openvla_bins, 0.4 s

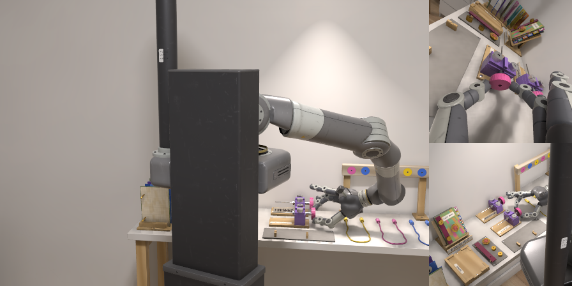R 388 263 1856, -80 35 49, 12 -70 70, 37, tips 0 -32 176, 30 108 171, 0 28 178, -30 95 177. Base. Camera 621, -1 -99 -17

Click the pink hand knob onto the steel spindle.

116 128 130 128 128 128 36 128 131 127 128 128 128 128 124 126 128 128 128 128 128 128
